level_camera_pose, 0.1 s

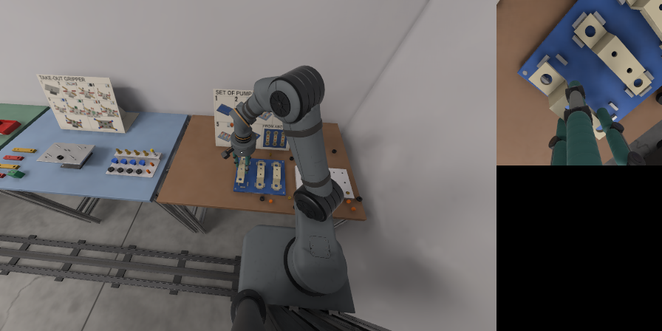R -21 658 442, -1 100 1, 99 1 -15, 49. Base. Head 5 56. Camera 1585, 0 83 56, 100 0 0
R495665361499600501599501485049 B500500500 E500500

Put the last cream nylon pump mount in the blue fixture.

R497667360500600500599500490040
